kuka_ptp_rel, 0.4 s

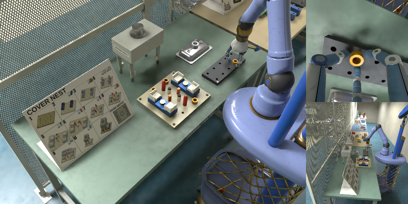R joints 30 28 -7 123 8 30 -123, 365 -223 39, 0 1 -100, 18 98 1, 40, tips 0 -28 146, 24 14 146, -24 14 146. Torso joints 574. Base. Camera -167 977 1146, 45 -47 -76, -72 -70 0

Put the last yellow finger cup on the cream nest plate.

GRIP(30.0)
SET_thumb({thumb_x 0.0, thumb_y 4.3, thumb_z 0.0})
SET_index({index_x -3.6, index_y -1.8, index_z 0.0})
SET_middle({middle_x 4.0, middle_y -3.1, middle_z 0.1})
